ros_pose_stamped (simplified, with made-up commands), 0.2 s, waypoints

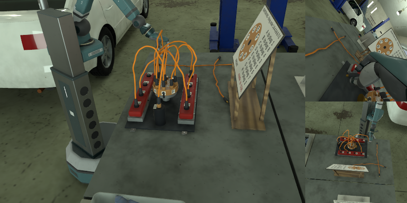R 268 -504 1007, -7 -21 -98, 53 -83 14, 3, tips 12 33 124, 16 58 125, 6 44 64. Base. Camera -853 -1511 1660, 59 60 -55, 68 -73 -7
pose: {position: {x: 0.2676, y: -0.5039, z: 1.0068}, orientation: {x: 0.956, y: 0.273, z: -0.062, w: 0.092}}
gripper: {position: 0.0027}
thumb: {thumb_x: 0.0123, thumb_y: 0.0334, thumb_z: 0.1240}
index: {index_x: 0.0160, index_y: 0.0577, index_z: 0.1253}
middle: {middle_x: 0.0063, middle_y: 0.0444, middle_z: 0.0637}
base: {forward: 0.0000, left: 0.0000, turn_left: 0.000}

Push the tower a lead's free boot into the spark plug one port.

pose: {position: {x: 0.2286, y: -0.4908, z: 1.0082}, orientation: {x: 0.929, y: 0.331, z: -0.136, w: 0.098}}
gripper: {position: 0.0000}
thumb: {thumb_x: 0.0192, thumb_y: 0.0668, thumb_z: 0.1091}
index: {index_x: 0.0224, index_y: 0.0264, index_z: 0.1089}
middle: {middle_x: 0.0063, middle_y: 0.0443, middle_z: 0.0635}
